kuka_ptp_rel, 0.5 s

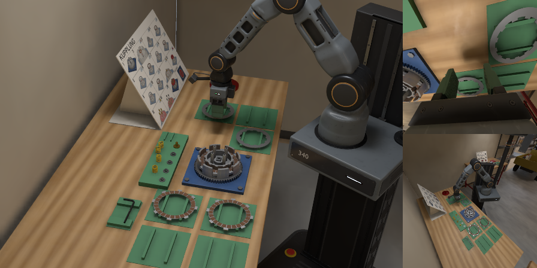R joints 79 35 112 1 33 -18, 144 -411 84, 1 1 -100, -87 -49 -1, 53. Torso joints 591. Base. Camera 1421 600 1088, -63 -54 -56, -67 74 4

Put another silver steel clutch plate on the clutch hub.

PTP_REL {A1 10.32, A2 10.33, A3 -14.72, A4 0.04, A5 4.55, A6 -10.07}
